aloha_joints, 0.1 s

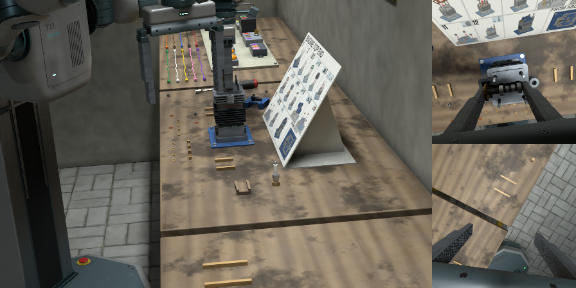R joints 116 35 -106 52 -73 103 -125, 732 -405 348, 0 1 -100, -64 -77 0, 128. L joints 91 48 -81 120 -84 98 -76, 515 225 176, 0 0 -100, 51 -86 0, 76. Torso joints 654. Base. Camera 1372 -1529 734, -43 83 -36, 90 44 -6
[1.596, 0.832, -1.405, 2.098, -1.464, 1.717, -1.333, 0.59, 2.033, 0.616, -1.852, 0.902, -1.269, 1.793, -2.175, 1.00, 0.654, 0.000, 0.000, 0.000]

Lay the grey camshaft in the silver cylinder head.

[1.584, 0.834, -1.410, 2.101, -1.478, 1.709, -1.334, 0.51, 2.033, 0.617, -1.852, 0.903, -1.269, 1.792, -2.175, 1.00, 0.654, 0.000, 0.000, 0.000]
